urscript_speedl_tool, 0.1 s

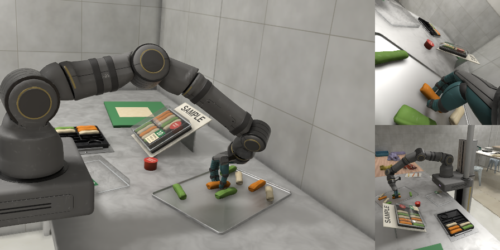R 130 488 1023, -3 100 6, -46 -7 89, 18, tips 12 24 105, 18 55 105, 4 54 106. Base. Camera 510, 3 30 95, 100 -9 0

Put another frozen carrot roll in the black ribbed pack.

speedl(in_tool([-0.001, 0.003, -0.007, 0.00, 0.00, 0.00]), a=5)
rq_move(246)
set_thumb([0.006, 0.017, -0.012])
set_index([-0.005, 0.019, -0.003])
set_middle([0.000, 0.016, 0.002])
set_base([0.000, 0.000, 0.00])
